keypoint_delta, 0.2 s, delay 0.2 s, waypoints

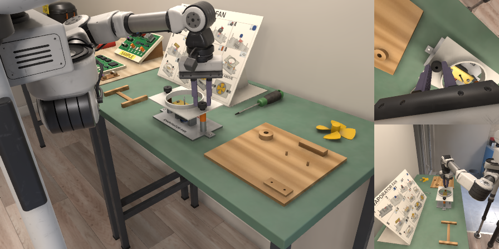R 19 391 840, 0 100 0, -100 0 8, 24. Base. Camera 483, -3 48 88, 100 6 0

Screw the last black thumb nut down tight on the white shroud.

R500499500484501483518501518 B500499500
